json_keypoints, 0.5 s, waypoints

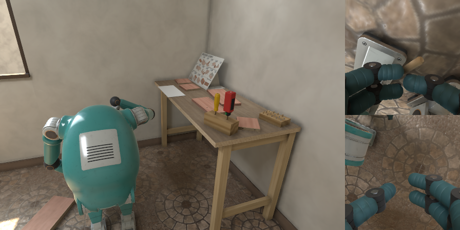R 345 -101 569, -12 6 -99, 92 39 -9, 14, tips 0 -16 145, 12 15 146, -12 15 147. L 152 71 99, -45 -3 -89, 40 -90 -17, 0, tips 0 9 130, 12 -7 131, -12 -6 131. Base. Camera -1079 -56 1325, 87 -29 -41, -31 -95 1
{"right": {"points": [359.3, -108.5, 687.6, 329.1, -107.9, 570.2, 360.3, -94.7, 567.2], "thumb": [0.0, -16.3, 145.2], "index": [11.5, 14.8, 146.5], "middle": [-11.5, 14.9, 146.8]}, "left": {"points": [205.8, 74.1, 206.1, 156.3, 62.0, 97.0, 148.3, 79.9, 100.4], "thumb": [0.0, 9.4, 129.8], "index": [11.5, -6.9, 130.7], "middle": [-11.5, -6.3, 130.5]}, "base": [0.0, 0.0, 0.000]}

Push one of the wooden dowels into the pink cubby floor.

{"right": {"points": [359.3, -108.5, 687.6, 328.8, -108.1, 570.2, 360.6, -94.6, 567.2], "thumb": [0.0, -16.4, 145.2], "index": [11.5, 15.4, 146.9], "middle": [-11.5, 15.4, 146.6]}, "left": {"points": [206.1, 73.1, 205.8, 157.0, 61.1, 96.5, 148.9, 79.0, 100.0], "thumb": [0.0, 6.6, 127.8], "index": [11.5, -3.7, 129.4], "middle": [-11.5, -3.9, 129.5]}, "base": [-0.1, 0.0, 0.000]}
